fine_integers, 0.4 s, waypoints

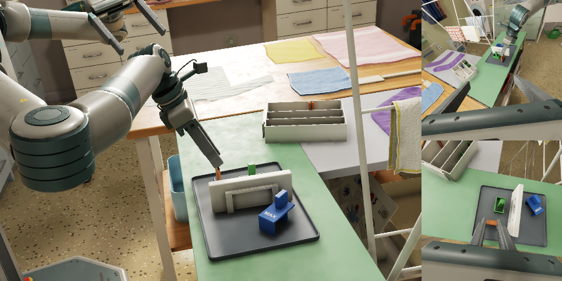R 529 -384 94, 40 -7 -91, -18 -98 0, 29. L 472 -22 289, 35 -70 -62, -92 -37 -10, 128. Camera 281 -1240 627, 24 84 -48, 94 -33 -11
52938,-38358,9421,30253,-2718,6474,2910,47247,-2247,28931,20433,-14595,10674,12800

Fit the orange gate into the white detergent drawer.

58638,-35219,14056,30044,-3511,6525,1923,47231,-2222,28939,20422,-14592,10693,12800
